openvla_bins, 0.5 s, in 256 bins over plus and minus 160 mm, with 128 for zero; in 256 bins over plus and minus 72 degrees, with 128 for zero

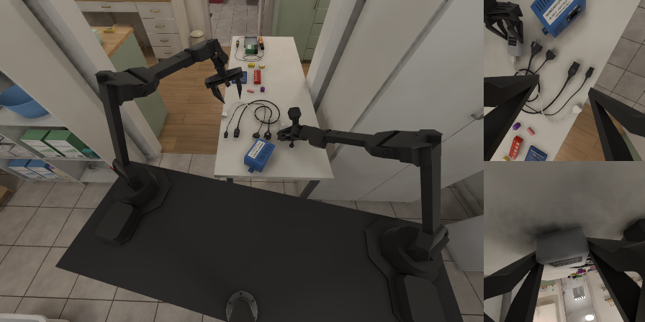R 224 -134 903, -13 -12 98, -98 16 -11, 49. L -44 -265 756, 28 63 72, -96 23 17, 66. Camera 694, 0 -56 -83

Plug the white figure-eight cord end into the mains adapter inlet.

129 129 129 128 128 128 255 128 128 128 128 128 128 253
